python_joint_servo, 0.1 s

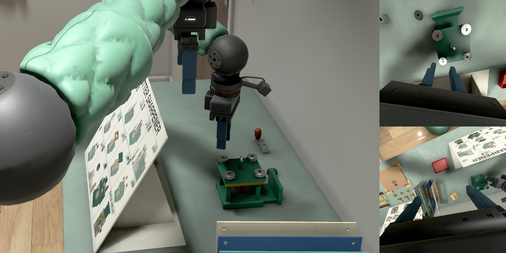R joints 100 37 -85 107 -79 99 -109, 722 -85 443, 0 0 -100, 0 100 0, 110. L joints 93 42 -109 94 91 -73 -148, 836 228 140, 0 0 -100, -33 -94 0, 33. Torso joints 742. Camera 647 -1041 845, 8 88 -46, 100 -7 2
right.servo_j([1.751, 0.650, -1.475, 1.874, -1.380, 1.720, -1.897])
right.gripper.move(0.110)
left.servo_j([1.622, 0.730, -1.898, 1.635, 1.581, -1.271, -2.582])
left.gripper.move(0.033)
torso.move(0.742)

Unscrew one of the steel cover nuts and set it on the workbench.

left.servo_j([1.617, 0.729, -1.899, 1.633, 1.578, -1.268, -2.582])
